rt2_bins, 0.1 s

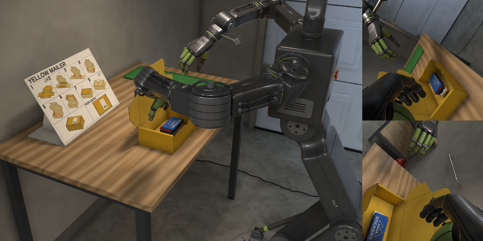R 464 -82 1081, 34 0 -94, 32 94 12, 60, tips 15 9 125, 21 84 125, 4 84 125, -13 85 122, -27 83 111. L 447 235 1041, 34 -16 -93, 11 99 -13, 60, tips 15 -9 125, 21 -84 125, 4 -84 125, -13 -85 122, -27 -87 109. Base. Camera -127 1270 1655, 37 -79 -48, -90 -43 1

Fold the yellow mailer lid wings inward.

0 131 123 127 126 125 142 95 128 128 128 128 128 128 128 128 128 128 128 128 128 128 128 135 118 130 131 125 120 95 128 128 128 128 128 128 128 128 128 128 128 128 128 128 128 128 128 128
